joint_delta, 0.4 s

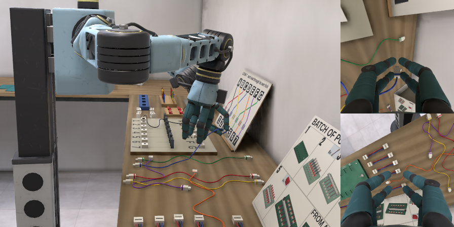R joints 57 86 -56 134 97 -97 -13, 307 -301 230, -17 2 -99, 50 87 -6, 23, tips 19 -20 131, 19 20 131, -19 20 131, -19 -20 131. L joints 76 49 -102 112 42 -47 -113, 518 107 121, 53 -28 -80, 79 -18 58, 3, tips 18 10 131, 19 -10 131, -19 -14 133, -19 14 132. Torso joints 759. Base. Camera 61 -1213 509, 19 95 -24, 98 -19 3

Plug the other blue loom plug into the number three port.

R505302440489465468627499t500500500i500499500m500500500r500500500 L504587562542755441648501m500515493r500485494 T501 B500500500
